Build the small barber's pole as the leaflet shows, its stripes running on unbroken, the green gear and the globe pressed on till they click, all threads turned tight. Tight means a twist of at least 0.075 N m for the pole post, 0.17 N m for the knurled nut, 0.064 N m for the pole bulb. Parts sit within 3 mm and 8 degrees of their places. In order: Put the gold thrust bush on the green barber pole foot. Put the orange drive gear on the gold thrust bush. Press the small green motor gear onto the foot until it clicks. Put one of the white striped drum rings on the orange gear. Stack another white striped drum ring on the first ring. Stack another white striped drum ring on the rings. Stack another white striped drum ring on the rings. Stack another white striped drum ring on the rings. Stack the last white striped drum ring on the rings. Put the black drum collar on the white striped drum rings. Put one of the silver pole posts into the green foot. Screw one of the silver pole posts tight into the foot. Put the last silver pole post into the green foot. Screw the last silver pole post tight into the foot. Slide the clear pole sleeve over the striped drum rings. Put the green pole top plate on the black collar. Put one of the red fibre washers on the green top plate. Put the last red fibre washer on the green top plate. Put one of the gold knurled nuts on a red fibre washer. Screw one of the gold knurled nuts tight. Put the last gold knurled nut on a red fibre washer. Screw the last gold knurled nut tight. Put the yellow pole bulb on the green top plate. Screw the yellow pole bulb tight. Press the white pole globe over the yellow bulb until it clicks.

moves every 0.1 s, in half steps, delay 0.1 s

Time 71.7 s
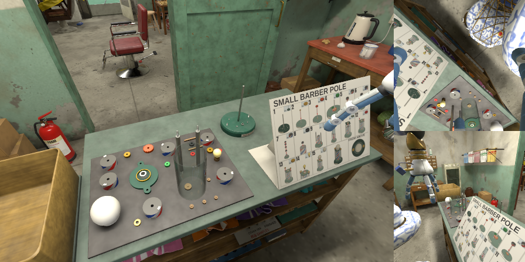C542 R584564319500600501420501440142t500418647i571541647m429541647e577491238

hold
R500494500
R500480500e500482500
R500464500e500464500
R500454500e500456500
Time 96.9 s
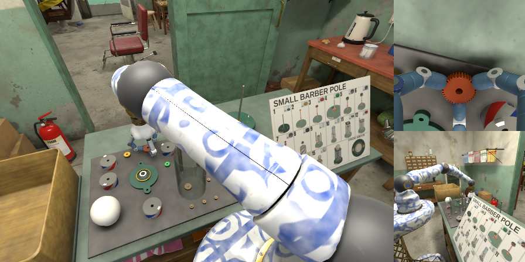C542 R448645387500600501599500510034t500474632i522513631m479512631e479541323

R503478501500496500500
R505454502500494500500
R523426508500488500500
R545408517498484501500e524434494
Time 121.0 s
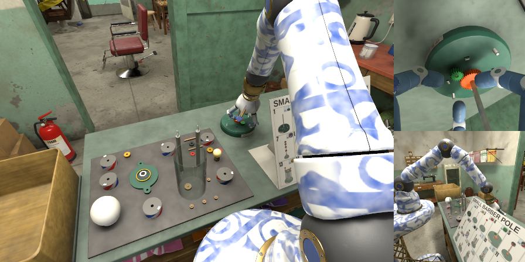C542 R545628417500595531449473582043t500470632i525515632m474515633e538511339

R500488496
hold
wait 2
Rt500498502i502501502m498501502
Rt500487510i512506510m489507510
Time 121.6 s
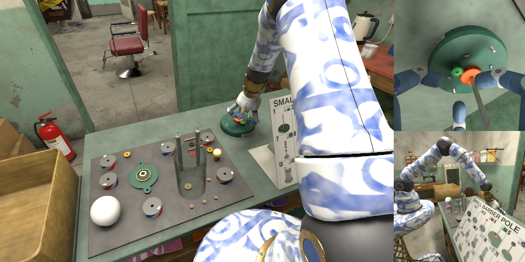C542 R546626416500595531449474582043t500470632i525515632m474515633e538510339

Rt500469516i528516516m472516516
Rt500456512i537521512m463522512
Rt500463505i533519505m466519505
Rt500476499i521512499m479512499
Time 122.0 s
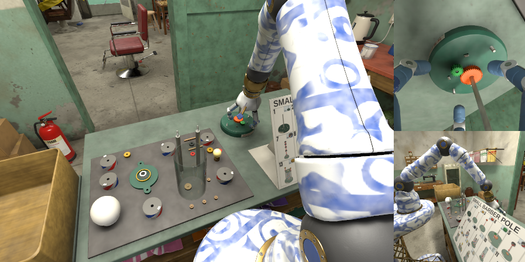C542 R545626416500595530449474582114t500434648i556532648m444532649e538510339

hold
Rm497502499
hold
R500488500500502500500t500507500i495497500m504498500
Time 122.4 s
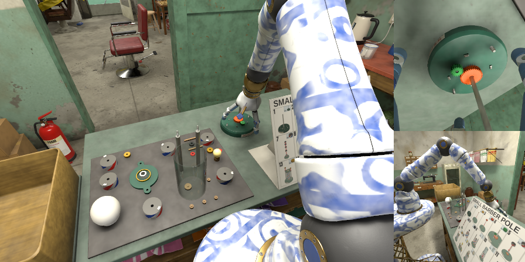C542 R545626416500595530449474582142t500418647i570541647m429541647e538510339

R499466498497508499500t500513500i490494500m509495500
R490438490496516500500i490494500m509495500
R477410478496526500500t500509499i491495499m508495499
R460404458494532501500t500506499i491495499m508495499
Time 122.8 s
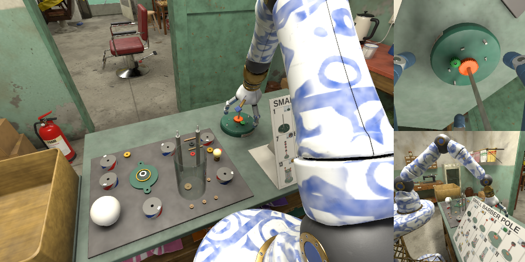C542 R543614414503596528459475588122t500431647i559534647m439535647e532503332

R439418437494536501500t500505500i491495500m509495500
R425438422494536501500t500505500i490494500m510495500
R417458413492532502500t500506500i490494500m510494500
R416470411492532502500t500508500i496498500m509495500
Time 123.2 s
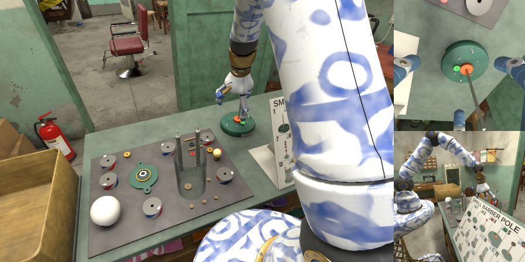C542 R529600398508597523482479596100t500438647i548528647m450529647e519493316

R413474408492532502500t500508500i496498500m504498500
R413474408494530501500t500508500m503498500
R414476407494530501500t500499500i496497500m504498500
R415476409493530504500t500507500i484491498m516491498
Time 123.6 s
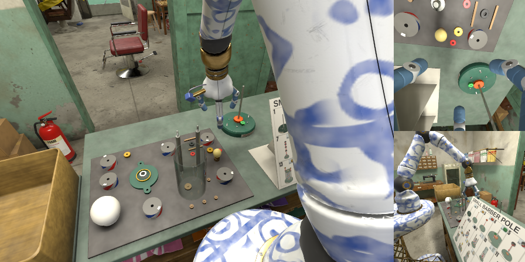C542 R511594377511598517505482598088t500446647i544526647m455526647e512486300

R413474410493530504500t500501500i499500500m501500500e483482434
R413474408493530504500t500504500
R412474407493532504500
R415476409496532505500i504502500m496502500
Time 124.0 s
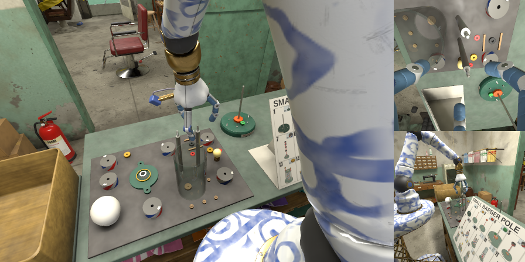C542 R492588357511599511528487595083t500449647i542525647m458525647e510483287

R415480409496532505500
R415490409494532506500
R417506413495536507500
R425532422495538507500
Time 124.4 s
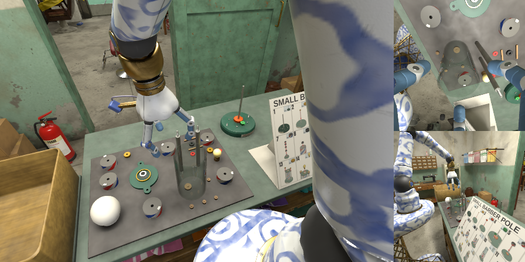C542 R475586338509599505551491585085t500449647i543525646m456525647e510481278

R436558432495540507500
R453580450498538508500
R469594467499536507500
R483600482499532507500
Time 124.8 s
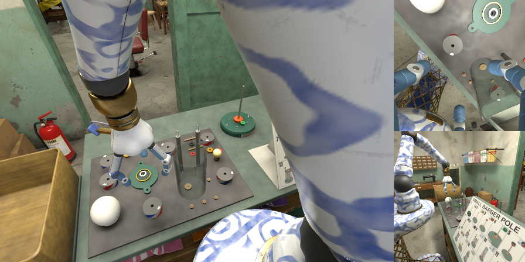C542 R464602325506600501574495567085t500449647i543525646m456525647e499487276

R492602493499526507500
R499602498499524507500
R503596501501522506500
R504582503500518504500
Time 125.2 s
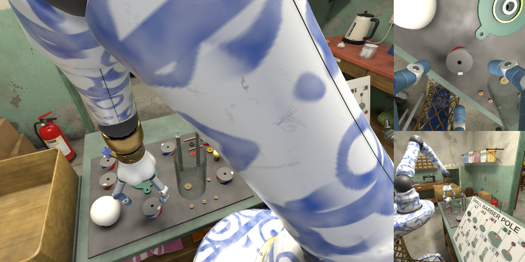C542 R462624324502600500585499552085t500449647i543525646m456525647e487496282

R503556501500512504500e472532524
R503532501499506503500e483518511
R502512499501502502500e497506506
R500502500
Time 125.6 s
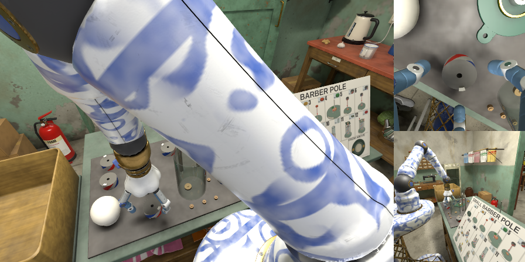C542 R463632324500600500588500547085t500449647i543525646m456525647e483501285

hold
R500498500500500500500
R500506500t500506500i495497500m505497500
R502518499t500511500i490494500m510494500
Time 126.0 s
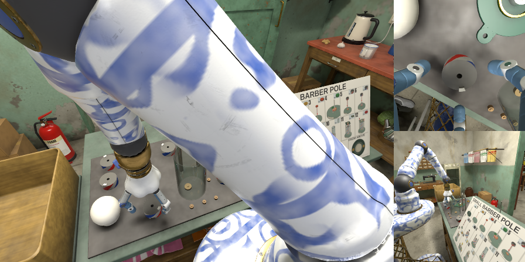C542 R463633324500600500588500547083t500450647i543525646m457525647e483501286

R502526499t500512500i490494500m510494500
R503528501t500512500i490494500m510494500
R500522500t500502500i499499500m502499500
R500510500t500505499i494496499m506496499
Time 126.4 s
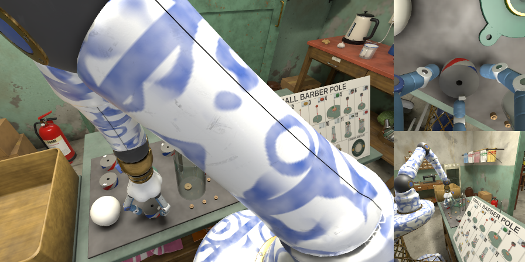C542 R463638324500600500588500547058t500464647i532519647m468519647e481504288

Rt500503500i498499500m502499500
Rt500505500i496498500m504497500
Rt500501500i499500500m501500500
Rt500503499i495497499m505497499
Rt500506498i491494497m510495497
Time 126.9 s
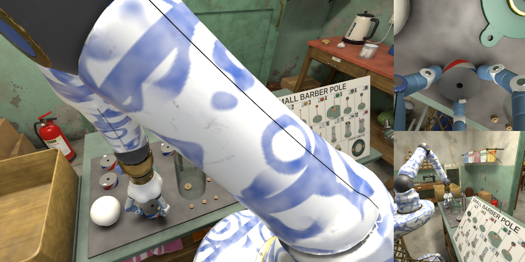C542 R463638324500600500588500547051t500466646i529517646m471517646e480504289

Rt500508497i489493496m511493496
Ri490494497
R500488500t500507498m510494497
R500466500m510495497
R500434500500502500500
R500402500500504500500
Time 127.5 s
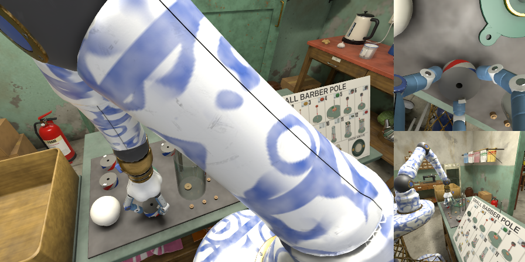C542 R463633324500600500588500547050t500467646i529516646m471516646e484500285

R502380504
R509374509499504498500
R520378521499504498500
R534386538499504498500
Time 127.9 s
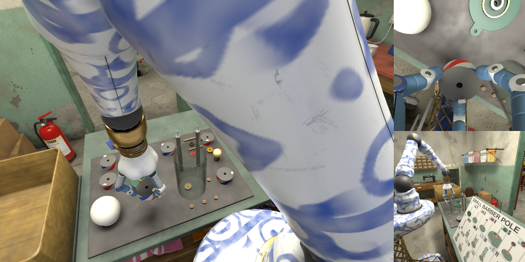C542 R464608326499600500590501544050t500467646i529516646m471517646e499487276

R551402557499504498500
R565420572499504498500
R576442587499504498500
R581466593499504498500i489496497
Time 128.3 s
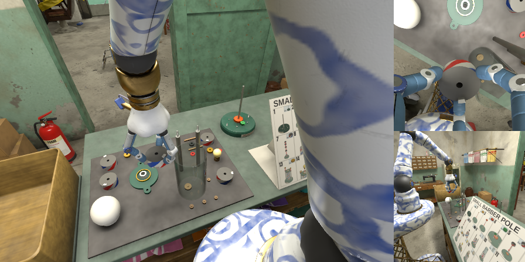C542 R476588339499600500591501542050t500467646i530516646m471517646e510482280

R585484595500504500500
R588492596502504499500
R589496598502504499500
R586496597502504499500
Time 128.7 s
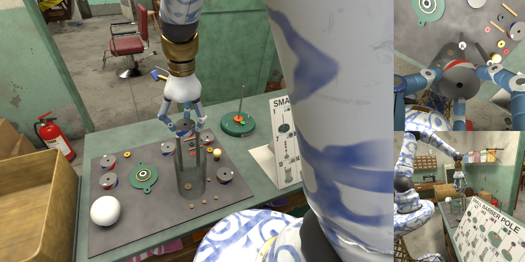C542 R494584360500600499592501539050t500467646i529516646m471517646e509485292

R586496597502504499500
R588496596e496536577
R588496596502502499500
R585496595502504499500
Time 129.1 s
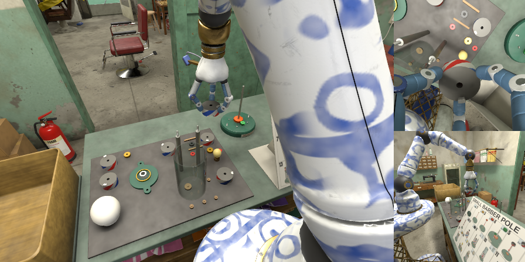C542 R513584381500600499593500537050t500467646i529516646m471517646e508492309

R586496597502504499500
R586498597502504499500
R586498597
R589496598503504501500
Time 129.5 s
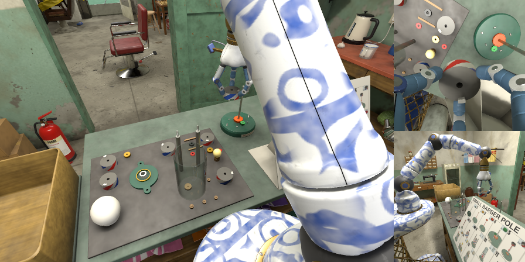C542 R531583403500600499594500534050t500467646i529516646m471517646e516504328

R577498586
R557502565502502499500i489497497m509494497
R532504539502502499500
R516502521
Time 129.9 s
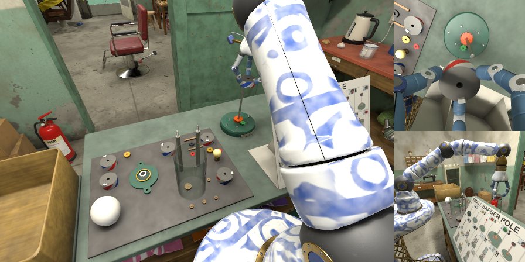C542 R546583419500600499595500533050t500467646i529516646m471516646e527517341

hold
R501500502
hold
Rm511495497
